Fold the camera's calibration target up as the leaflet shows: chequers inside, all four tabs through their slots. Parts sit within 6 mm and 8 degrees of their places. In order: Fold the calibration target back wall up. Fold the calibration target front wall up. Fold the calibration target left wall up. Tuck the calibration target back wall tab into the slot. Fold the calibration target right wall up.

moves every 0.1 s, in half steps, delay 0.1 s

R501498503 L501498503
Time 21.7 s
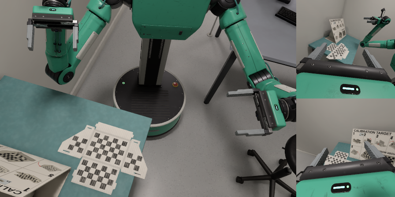C557 R439622367511526404401491487110e418698408 L572636327401514495493488599110e642689399

R501492503 L501492503
R501480503e502484501 L501480503e499480497
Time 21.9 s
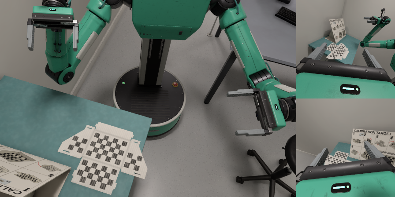C557 R439622367511526404401491487110e418698408 L572636327401514495493488599110e642689399

R499462502e501468503 L499462502e496464499
R501448504e500454500 L501448504e497452497
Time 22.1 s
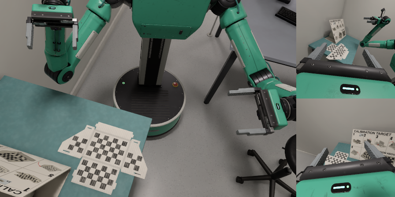C557 R439619366511526404401491487110e418696408 L572633327401514495493488599110e642687399

R501444504e497448495 L501444504e497450495
R501450503e499454497 L501450503e499452496
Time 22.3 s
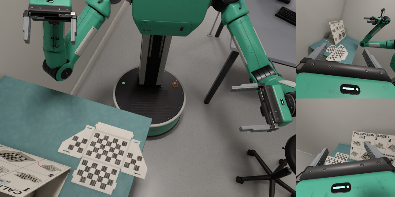C557 R439614367511526404401491487110e418691408 L572628327401514495493488599110e642682399

R501456503e501462503 L500456500e499456497
R501464503e504470506 L499464502e497460501
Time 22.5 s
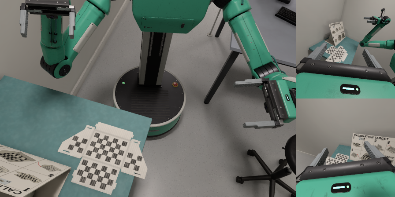C557 R439609367511526404401491487110e417686407 L572623327401514495493488599110e642677398

R501474503e508482509 L501474504e497470503
hold
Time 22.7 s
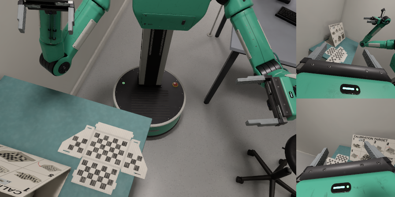C557 R439605367511526404401491487110e417682407 L572619327401514495493488599110e642673399

hold
L500500500
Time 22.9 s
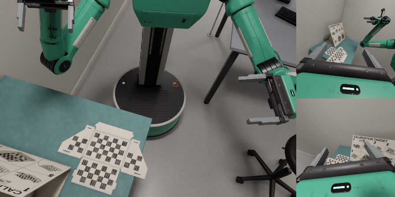C557 R439605367511526404401491487110e418681408 L572619327401514495493488599110e642671399

hold
hold
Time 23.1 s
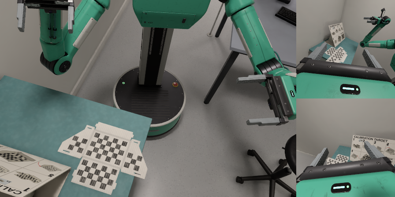C557 R439605366511526404401491487110e418681408 L572619327401514495493488599110e642671399

R508514488499502502500e482516530 L484516503499498496500
R518534470501504503500e462528561 L465540504501496490500
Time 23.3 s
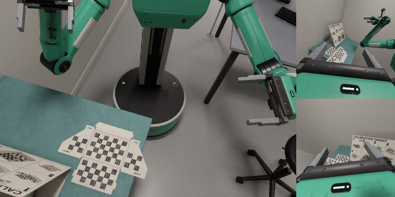C557 R439605366510526404401491487110e418681408 L571619327401514495493488599110e642671399

R528556452503504503500e451532581 L446562504500496485500
R533568443503502505500e467534576 L438572503499496483500
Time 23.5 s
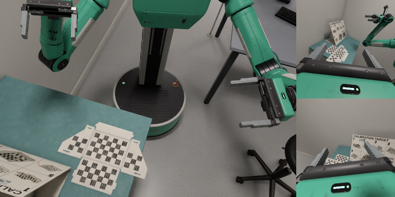C557 R442609362508527404401490488110e414683414 L567625327402518493491488599110e642673400

R538578441502500507500e499544556 L434582502502494482500
R540580441502498507500e524552537 L434582502502492480500
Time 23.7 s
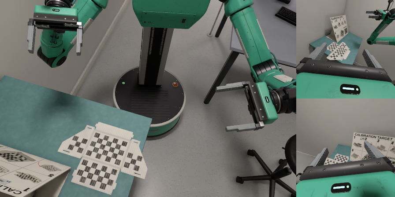C557 R445617355507528404401488489110e410686422 L560633327403525492489488599110e640675400

R540584446501496509500 L434584502502492480500
R539586451501494509500 L434580502500494481500
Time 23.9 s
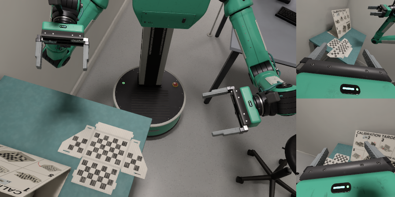C557 R449626349507529405402486488110e412691426 L553642326406532489485488598110e639677401

R539590458501490509500 L432582503500494481500
R537592463501486509500 L432580503500494479500
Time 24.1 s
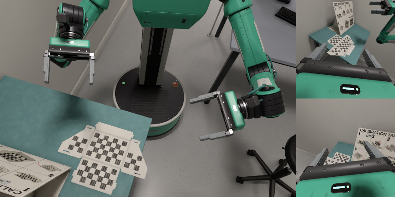C557 R453635344509530405403482485110e415697430 L546651326408538487482489598110e637679401

R533594469501480509500 L434580502502494480500
R532600472502474507470 L434582502502494480480
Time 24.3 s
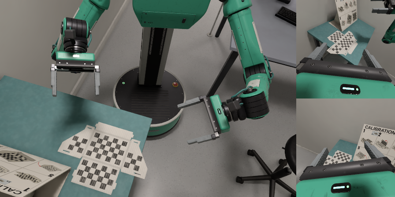C557 R457645340513531406404479480110e417701436 L538660326412545486479490597110e634681401

R528602478503468505500 L434582502500492481500
R525602481504462501500e477502560 L434582502500492481500e456516494
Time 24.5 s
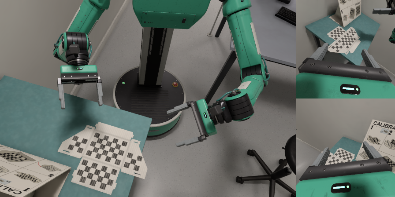C557 R460656336522533408407477470091e417704442 L531669326416551484476491597092e631682400

R519602481508454501500e459482544 L434580502500494479500e450514492
R513600479511448499500e446464518 L436580503502494480500
